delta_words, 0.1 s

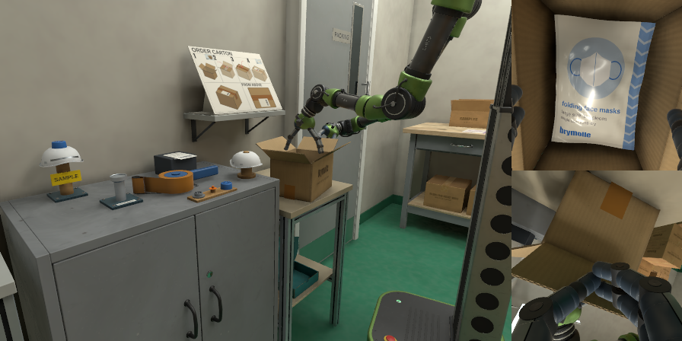R 329 255 1511, -49 40 -77, 84 46 -29, 0, tips 0 -5 145, 12 4 146, -12 4 146. L 202 248 1307, -3 100 -8, -85 1 53, 126, tips 0 81 142, 12 -80 143, -12 -80 143. Base. Camera 436, 0 25 97, 100 1 0

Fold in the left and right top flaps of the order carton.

R right 0t500502499i500499500m500499500 L up 8 away 1 tipaway 0t500509495i500492495m500492495 B500500500
